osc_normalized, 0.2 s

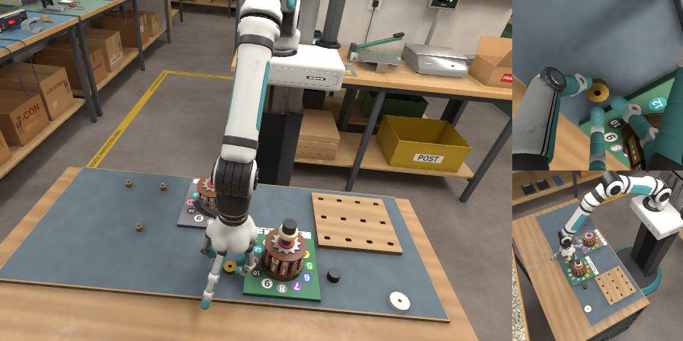R 661 -54 36, 0 0 -100, -1 100 0, 33, tips 0 -24 147, 112 -36 129, 14 20 146, -14 20 147, -112 -37 129. Base. Camera 1102 -19 639, -80 0 -60, -6 99 8

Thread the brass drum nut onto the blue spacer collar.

[-0.001, -0.002, -0.027, 0.000, 0.000, 0.000, 0.59, 0.000, 0.000, 0.000, 0.000, 0.000, 0.000, 0.000, 0.000, 0.000, 0.007, -0.007, 0.000, 0.000, 0.000, 0.000, 0.000, 0.000, 0.000]
